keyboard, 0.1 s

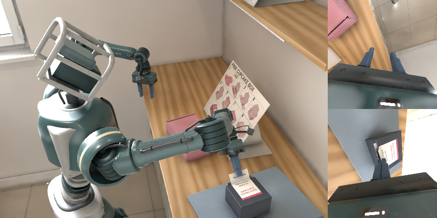R 212 870 871, 21 79 -58, 28 -62 -74, 0. L -140 821 1379, 1 100 0, -91 1 40, 47. Base. Camera 984, -4 55 83, 100 7 0

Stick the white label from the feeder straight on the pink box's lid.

R> r6 w1
